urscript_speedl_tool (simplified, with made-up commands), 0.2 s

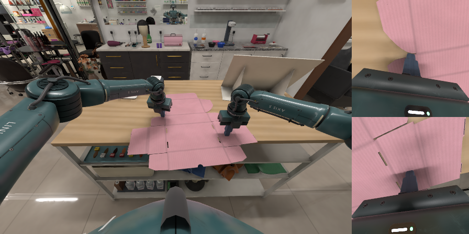R 239 441 391, 1 100 1, 100 -1 0, 0. L -71 439 523, 7 96 28, 97 1 -26, 0. Base. Head 0 41. Camera 1296, 0 66 75, 100 0 0

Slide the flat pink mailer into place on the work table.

right: speedl(in_tool([0.000, 0.000, 0.000, 0.00, 0.00, 0.00]), a=5)
right: rq_move(255)
left: speedl(in_tool([0.000, 0.000, 0.000, 0.00, 0.00, 0.00]), a=5)
left: rq_move(255)
set_base([0.000, 0.000, 0.00])
set_head([0.00, 0.00])
